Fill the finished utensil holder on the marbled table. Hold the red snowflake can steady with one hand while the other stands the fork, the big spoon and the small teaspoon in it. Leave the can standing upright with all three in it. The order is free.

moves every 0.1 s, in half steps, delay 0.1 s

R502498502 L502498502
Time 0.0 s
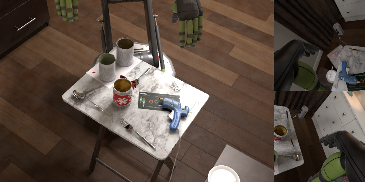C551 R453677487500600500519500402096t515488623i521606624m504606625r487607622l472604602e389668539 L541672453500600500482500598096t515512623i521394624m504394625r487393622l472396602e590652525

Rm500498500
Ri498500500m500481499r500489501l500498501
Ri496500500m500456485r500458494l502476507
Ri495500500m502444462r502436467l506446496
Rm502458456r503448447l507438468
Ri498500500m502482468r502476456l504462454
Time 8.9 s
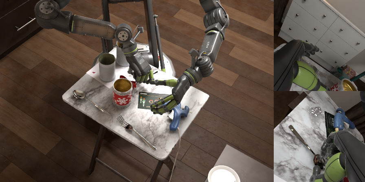C551 R514762482489599495582507443024t517520607i517575608m507543574r490540566l478539559e424700508 L525737441405531500500500600096t515512623i521394624m504394625r487393622l472396602e596725537

R493498491
hold
hold
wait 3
R500498504
hold
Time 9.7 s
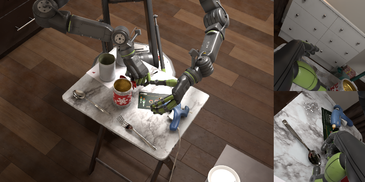C551 R512763479489599495582507443024t517520607i516574608m507543574r490540566l478539559e423700508 L525737441405531500500500600096t515512623i521394624m504394625r487393622l472396602e596725537

hold
hold
R500500502500506500500
R500504502500518500500
R500506504500524500500
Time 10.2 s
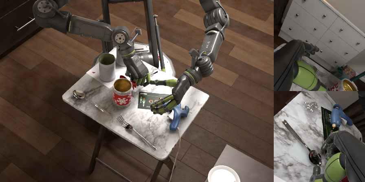C551 R512763479488599496579507440024t517520607i516574608m507543574r490540566l478539559e423700508 L525737441405531500500500600096t515512623i521394624m504394625r487393622l472396602e596725537

R500506504500526500500
R500506504500526500500
R500504504500526500500e514508496
R498506504498520500500
R500508502498510500500
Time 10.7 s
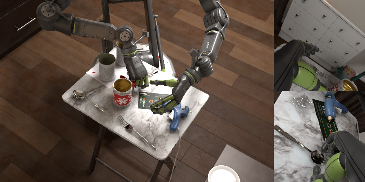C551 R512765480488599499561506421024t517520607i516574608m507543574r490540566l478539559e426704508 L525737441405531500500500600096t515512623i521394624m504394625r487393622l472396602e596725537

R500510502
R500510502
R500510504
R500498502
hold
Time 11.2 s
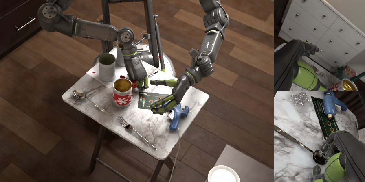C551 R512767480489599499560506420023t517520607i517573606m507543574r490540566l478539559e426705508 L525737441405531500500500600096t515512623i521394624m504394625r487393622l472396602e595725537

Ri500501501
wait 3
R498498504t500505500i500496501
hold
Ri500495500
Rt501503500i501495500
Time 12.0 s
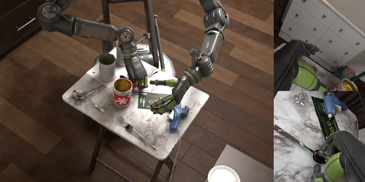C551 R512767480488599499560506421018t517524607i517570608m507543574r490540566l478539559e426705508 L525737441405531500500500600096t515512623i521394624m504394625r487393622l472396602e595725537

Ri501495500
Ri501495500
Rt500502500i500495500
Rt500503500i500495500
Rt500504499i500495500
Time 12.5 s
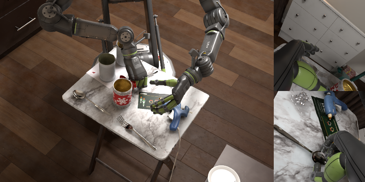C551 R511767480488599499560507421010t517528607i518562608m507543574r490540566l478539559e426705508 L525737441405531500500500600096t515512623i521394624m504394625r487393622l472396602e595725537

R502500502t500501500i501495500
R502502502t500500499i500499499
R500502502t500504498i501497498m500500498r500501498l501500499
R498502502t501508496i501495497m500500497r500500497l501500497
Rm500500497
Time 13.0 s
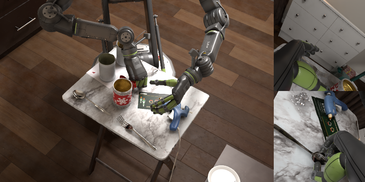C551 R512767480488599499560506421008t518529607i518560607m507544573r490540565l479539559e426705508 L525737441405531500500500600096t515512623i521394624m504394625r487393622l472396602e595725537

R500502502t500508496i501493498m500500497r500500497
Rt500508496m500500497r500500497l501500498
Rm500500497l501500498
Rm500500497r500500497l500500498
Rt500508496i501494499m500500497l500500498
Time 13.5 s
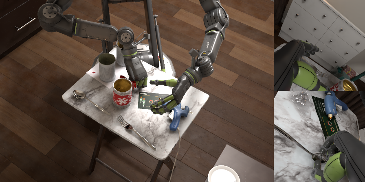C551 R512767480488599499560506421003t519532607i519556606m507544566r491540561l479539555e426705508 L525737441405531500500500600096t515512623i521394624m504394625r487393622l472396602e595725537

hold
Rt500508496m500501498r499501498l500501498
hold
R500500502t499506498i500496500r500501498
Rt500504499r500501498l500501499
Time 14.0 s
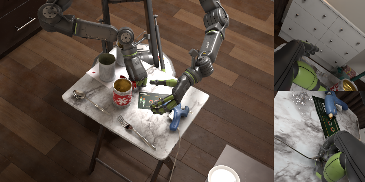C551 R512768480488599499560507421000t518538604i520552605m507545563r490541558l479540552e426705508 L525737441405531500500500600096t515512623i521394624m504394625r487393622l472396602e595725537

Rt500504498l500501499
Rt501506497i501495499r500501499
R498502500r500502499l500501499
R498500502 L498498504
R501492506500500502500 L494504519
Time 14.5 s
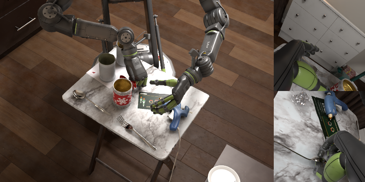C551 R512767480488599499560506421000t518538605i520551606m507545563r490543556l478542551e426705508 L525737441405531500500500600096t515512623i521394624m504394625r487393622l472396602e596725537

R505476509 L488510536
R514442518496500502500t500506498 L480516553
R517412524493502505500t501504499i500498500r499500500 L479518561
R515398520489502509500t501503499m500500501r499500501l500500501 L478520551
R509396511483502512500t501504498i500497499 L480518535
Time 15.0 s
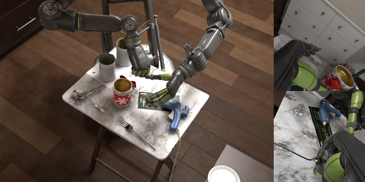C551 R514754484485599496560505420000t518538606i520551608m507545563r490543556l478542551e428701506 L521741452405531499499500600096t515512623i521394624m504394625r487393622l472396602e601729544

R500404500478504517500i500496498 L484514518
R493412489474506521500t501506497i501495497l501500500 L487514508
R486420482473506523500m500500499r500500499 L492506501
R483426478473506523500t501507496i501494496
R483430478472504521500t501506497i500495497e527432491 Le500500502
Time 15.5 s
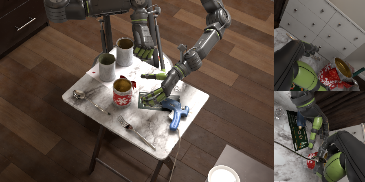C551 R512729481467591475556497417000t518538606i520551607m507545563r490543556l478542551e437686500 L517745456405531500500500600096t515512623i521394624m504394625r487393622l472396602e601731546

R483432478472504521500t501503499i500497499e524416495
R481438476472506521500t501502499i500498500m500500501e526410501
R481446472470506522500r500500501l500499501e529412507
R478454468471506524500m500500502e527416511
R476464467473506523500i501498498e526428513
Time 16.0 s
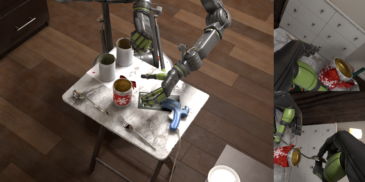C551 R506713473448572454554486417000t518538606i519551608m507545563r490543557l478542552e443665499 L518745456405531500500500600096t515512623i521394624m504394625r487393622l472396602e601731546

R475472463472506521500e528436515
R473480461472504521500e532446514
R473486459472504521500e527470509
R471492455470504522500
R468498453470506522500
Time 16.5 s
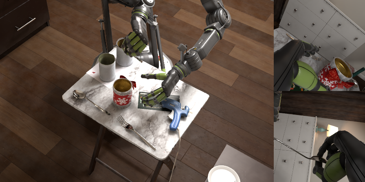C551 R498706461433546441554475419000t518538606i520552607m507545565r490543557l478541552e451649503 L518745456405531500500500600096t515512623i521394624m504394625r487393622l472396602e601731546

R471498457472506521500
R476498465478504517500
R483498474484502514500
R486498482487502510500
R491498489491500507500
